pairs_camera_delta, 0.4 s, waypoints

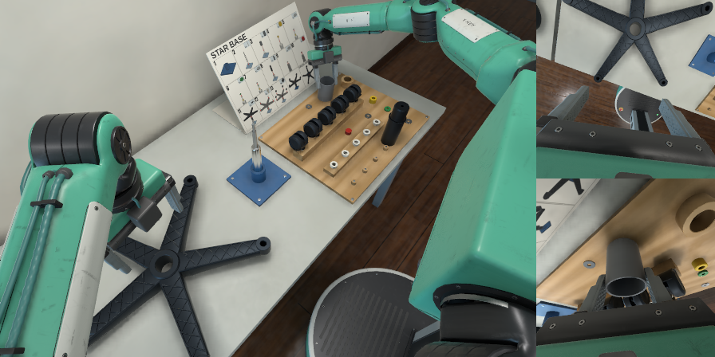R 215 -351 1180, 16 87 47, 96 -26 14, 56. L -185 87 505, 4 58 82, 52 -71 48, 110. Base. Camera 843, -3 -57 -82

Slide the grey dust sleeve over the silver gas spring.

R: position x=-68 y=+21 z=-135 rotation rx=-0.3 ry=-5.1 rz=-6.8 grip=-4 | L: position x=+0 y=+0 z=-1 rotation rx=+0.1 ry=+0.0 rz=+0.0 | base forward=+0 left=+0 turn_left=+0.0
